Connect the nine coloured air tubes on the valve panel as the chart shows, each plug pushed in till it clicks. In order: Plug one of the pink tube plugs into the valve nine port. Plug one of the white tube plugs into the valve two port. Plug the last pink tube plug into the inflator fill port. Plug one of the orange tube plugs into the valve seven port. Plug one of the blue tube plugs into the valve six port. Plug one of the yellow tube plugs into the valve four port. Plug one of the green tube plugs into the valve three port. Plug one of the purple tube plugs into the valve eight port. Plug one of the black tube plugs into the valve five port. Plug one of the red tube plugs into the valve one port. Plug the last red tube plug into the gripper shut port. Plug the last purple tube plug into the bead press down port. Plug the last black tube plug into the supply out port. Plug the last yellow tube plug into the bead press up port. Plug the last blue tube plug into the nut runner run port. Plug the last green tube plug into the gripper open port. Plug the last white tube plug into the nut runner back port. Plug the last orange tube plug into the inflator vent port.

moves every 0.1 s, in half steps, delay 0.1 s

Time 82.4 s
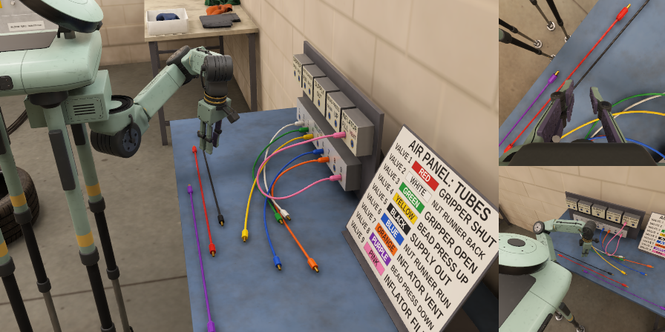C529 R462666588485598514568500573028e440628661

R463504461499566501500e536498471
R459508456500560500500e546506467
R453516451500546500500e548500460
R452526449499532501500e552508453
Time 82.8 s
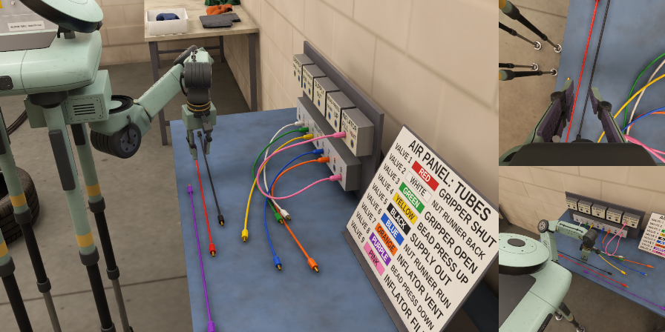C529 R454667579494598520595499533028e447626655

R466536464499516501500e541514464
R481538480
R492524491
hold
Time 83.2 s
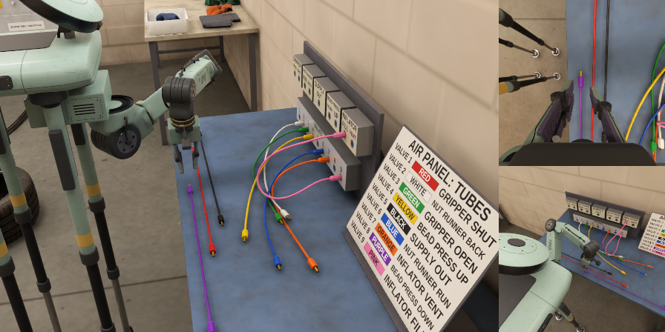C529 R446674571497598521599500517028e455628647

hold
R500500500
R500506500
R501530499
